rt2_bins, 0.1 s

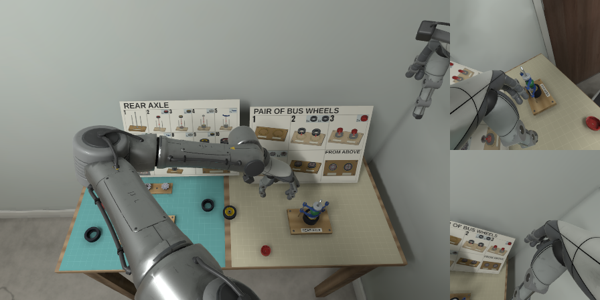R 605 47 554, 0 0 -100, 100 0 0, 104, tips 9 -10 133, 25 112 135, 7 113 135, -11 113 131. L 504 239 151, -15 -7 -99, -44 90 1, 62, tips 12 -11 134, 25 -91 136, 7 -89 136, -10 -43 71. Base. Camera 80 224 908, 55 25 -80, 40 -92 -1

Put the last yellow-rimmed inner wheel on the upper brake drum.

0 128 128 128 128 128 128 0 128 128 128 128 128 128 128 128 128 128 128 128 123 140 125 127 125 106 108 128 128 128 128 126 127 128 128 128 128 128 128 128 128 128
